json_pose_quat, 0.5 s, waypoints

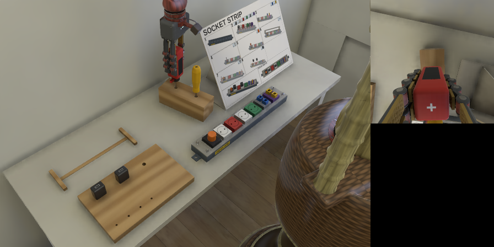R 603 251 173, 1 0 -100, 51 -86 0, 41. Base. Camera -268 649 879, 62 -31 -72, -44 -90 0
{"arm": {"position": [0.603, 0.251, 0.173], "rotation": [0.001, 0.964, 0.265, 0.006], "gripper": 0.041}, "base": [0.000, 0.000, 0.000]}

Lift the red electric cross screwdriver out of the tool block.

{"arm": {"position": [0.603, 0.251, 0.235], "rotation": [0.001, 0.962, 0.272, 0.002], "gripper": 0.032}}
